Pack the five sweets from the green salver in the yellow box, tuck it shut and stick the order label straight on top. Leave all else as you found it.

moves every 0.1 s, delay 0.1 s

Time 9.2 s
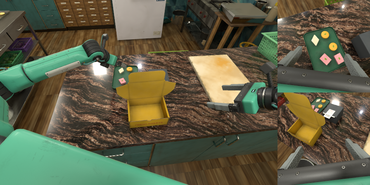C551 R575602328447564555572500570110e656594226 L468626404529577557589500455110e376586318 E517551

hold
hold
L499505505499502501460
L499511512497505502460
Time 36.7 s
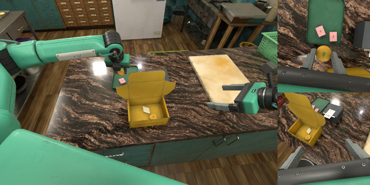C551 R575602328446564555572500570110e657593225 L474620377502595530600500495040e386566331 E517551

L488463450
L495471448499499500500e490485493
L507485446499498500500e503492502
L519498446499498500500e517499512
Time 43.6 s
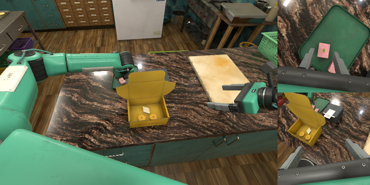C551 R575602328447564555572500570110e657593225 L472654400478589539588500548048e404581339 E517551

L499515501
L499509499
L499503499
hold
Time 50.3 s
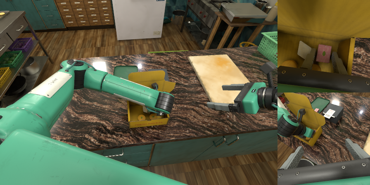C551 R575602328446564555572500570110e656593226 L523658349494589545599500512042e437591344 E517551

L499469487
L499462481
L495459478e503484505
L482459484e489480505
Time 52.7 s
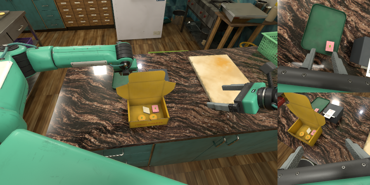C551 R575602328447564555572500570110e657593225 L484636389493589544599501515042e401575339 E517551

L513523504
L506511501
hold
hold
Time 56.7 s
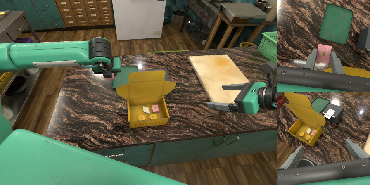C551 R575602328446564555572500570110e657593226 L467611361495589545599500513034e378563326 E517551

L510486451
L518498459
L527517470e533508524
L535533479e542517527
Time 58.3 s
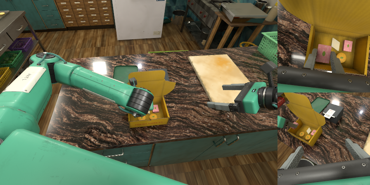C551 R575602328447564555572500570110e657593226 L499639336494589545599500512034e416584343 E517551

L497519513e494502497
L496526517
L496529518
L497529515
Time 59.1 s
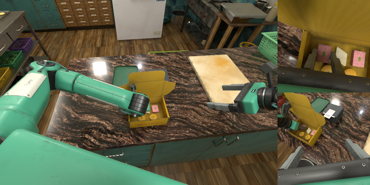C551 R575602328447564555572500570110e657593226 L497659346494589545599500513034e412591340 E517551

hold
hold
hold
hold
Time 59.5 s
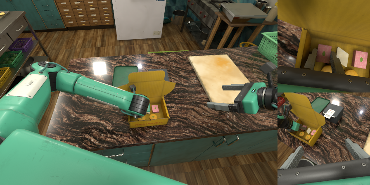C551 R575602328447564555572500570110e657593226 L497659346494589545599500513034e413591339 E517551

hold
hold
hold
L499495499
L500490498e500493503
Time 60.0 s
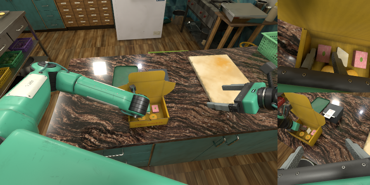C551 R575602328447564555572500570110e657593226 L497659346494589545599500513042e412591340 E517551

L500480494e501488505
L501470489
L502464481500501500500
L505462477501503499500
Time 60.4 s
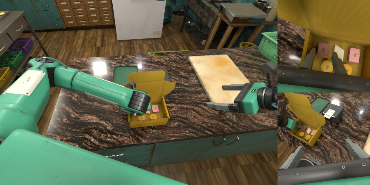C551 R575602328446564555572500570110e657593226 L498647341494589545599500512042e414586341 E517551

L509467481502508499500
L513474488503514499500
L518482495504521498500
L521488499505525497500e499485503
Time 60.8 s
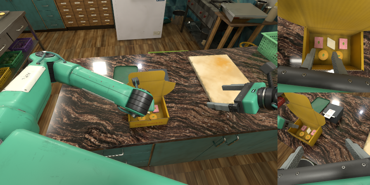C551 R575602328446564555572500570110e656593226 L504636336506587549600498492042e416581344 E517551

L522490501506527497500e496485502
L522489501506527497500e493486501
L522489500505527497500e491487500
L522489500506527497500e490487500
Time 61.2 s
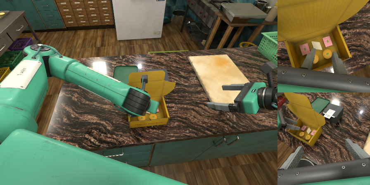C551 R575602328446564555572500570110e657593226 L513632336526583549591496458042e415576344 E517551

L522490500506527496500e489487499
L522489499505527496500
L520489499505526497500
L518491499505524497500
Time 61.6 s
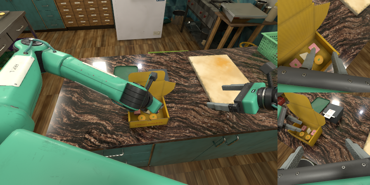C551 R575602328446564555572500570110e657593226 L524628337550577539563498422042e410570344 E517551

L514493498504519498500
L509495498502512498500
L504497499501506499500e499493501
L500498499
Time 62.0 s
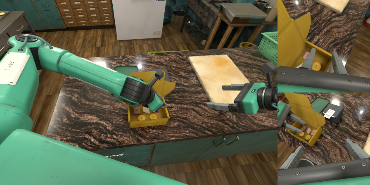C551 R575602328447564555572500570110e657593226 L529626336559574531546500411042e409566344 E517551

hold
hold
B500500501
B498499507
B494497520
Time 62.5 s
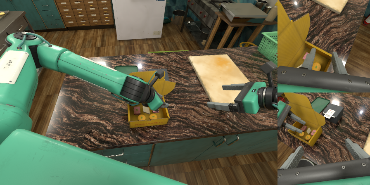C551 R575602328446564555572500570110e657593226 L529625336559574531546500411042e409565343 E517551

B490494535
B486492548
B483490558
B481488566
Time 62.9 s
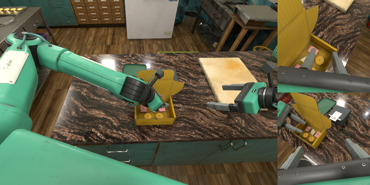C551 R575602328446564555572500570110e656593228 L529625336559575531546500411042e406565340 E517551

B480487572
B480487574
B480488572
B481489568
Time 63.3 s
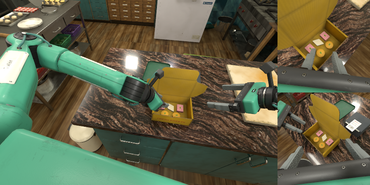C551 R575602328447564555572500570110e657593229 L529625336559574531546500411042e406565341 E517551

B483490561
B486491552
B489493539
B493496525
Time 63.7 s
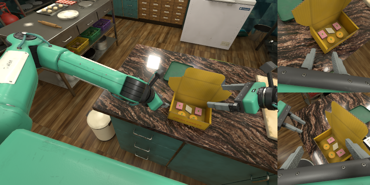C551 R575602328447564555572500570110e657593227 L529625337559574531546500411042e408566343 E517551

B497498511
hold
hold
hold
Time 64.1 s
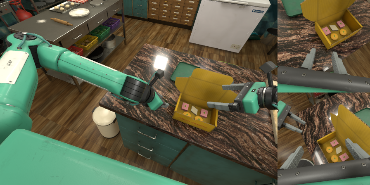C551 R575602328447564555572500570110e657593226 L529625337559574531546500411042e409566344 E517551

hold
R508501500500499500460 L503496503500504499500
R519505503500498500460 L508494510500509498500
R535509507501497501460 L514491519500515496500
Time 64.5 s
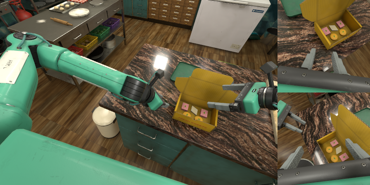C551 R578602329446564554571500570091e657592224 L530625338561574528542500409042e409564344 E517551

R546513509501496501464e501496490 L519487525500520495500e502470502
R545512508501496501500e502496488 L518486524500519495500e508465504
R536509506501496501500 L514488519500516495500e513465503
R531507506501497500500 L511489516500514496500e513469502
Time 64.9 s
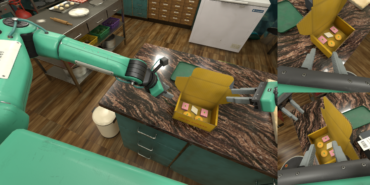C551 R596607332442563551567501575045e658589217 L537620347571570511517497402042e411550345 E517551

R529508507500497500500 L510490516501513496500e510486502
R529508511500497500500 L511490517501513496500e503516502
R529506515501496500500 L512489518500514496500e499542503
R528508517501495500500 L511491518500515496500e503552502
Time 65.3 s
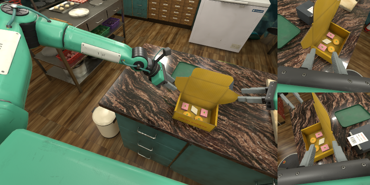C551 R609610337439562549563501578045e657592220 L542615356575566497497498400042e413554346 E517551

R532508524501494501500 L513489521500518495500e512545502
R537512532501492501500 L517488524500521494500
R531517535502490501500 L517488522500519494500
R517523531502489501500 L512492516500514495500
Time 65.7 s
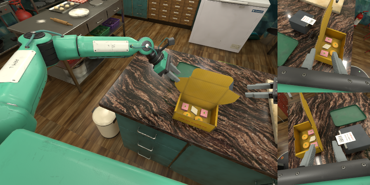C551 R624616349432560542553501585045e653598236 L549611366576560475470499405042e423571347 E517551

R501523521501489501500 L506495508500508497500
R490518510501491501500 L500496501
R489511503501495500500
R494503500
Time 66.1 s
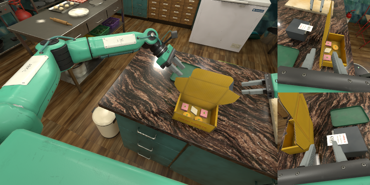C551 R624626356425557533540501592045e647602246 L552610368575557467460499408042e426573347 E517551

hold
hold
hold
hold
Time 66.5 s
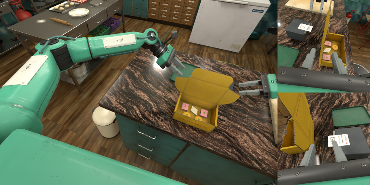C551 R624626357425557532540500592045e647602247 L552610369575557467460500408042e426573348 E517551

hold
R497498499 L498499499
hold
hold
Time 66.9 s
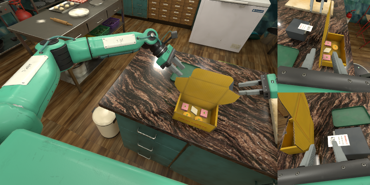C551 R623626357425557533540500592045e647602247 L552610369575557467460500408042e426573347 E517551

hold
L500501498
L503504497
L508508495
L513511493
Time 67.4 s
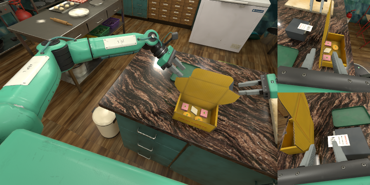C551 R623626357425557533540500592045e647602247 L554612368575557467460500408042e428574348 E517551

L516513491
L518513490
L517513491
L516512491
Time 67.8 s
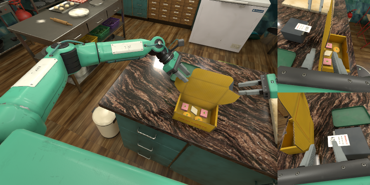C551 R623626357425557533540500592045e647602247 L562618364575557467460500408042e434577348 E517551

L511509493
L507505496
hold
L500500498
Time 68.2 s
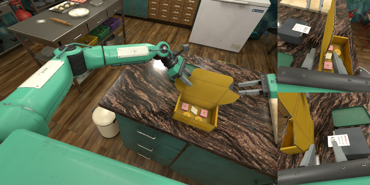C551 R623626357425557533540500592045e647602247 L566621363575557467460500408042e438579348 E517551

L498499498500500500460
L498499498500500500460
L498499499500500500461
hold
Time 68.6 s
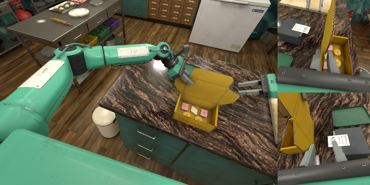C551 R623626357425557533540500592045e647602247 L566621363575557467460500408002e438579348 E517551

hold
L499499499
hold
R497500498
R495501497
R491503495
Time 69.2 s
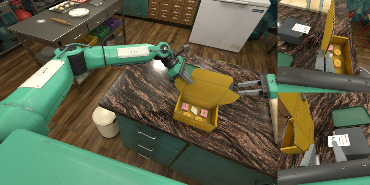C551 R623627356425557533540500592045e647603246 L566621363575557467460500408002e438579348 E517551

R488505494
R487506491
R486504488
R485503483
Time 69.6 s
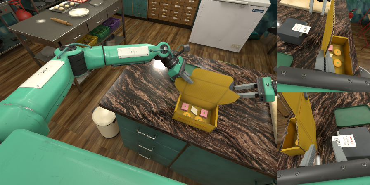C551 R618629353425558533540500592045e648604242 L566621363575557467460500408002e438579348 E517551

R484501481
R481499481
R478499484
R474499490
